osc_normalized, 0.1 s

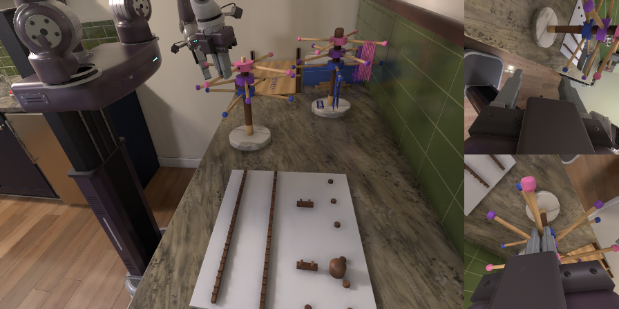R 388 -6 277, 10 17 -98, -87 50 0, 8. L 257 266 203, 37 -67 -64, 12 -65 75, 66. Base. Camera 537 -739 508, -18 80 -57, 98 14 -11

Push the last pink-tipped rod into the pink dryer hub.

[0.008, 0.013, -0.001, 0.000, 0.000, 0.000, 1.00, 0.000, 0.000, 0.000, 0.000, 0.000, 0.000, -0.40, 0.000, 0.000, 0.000]
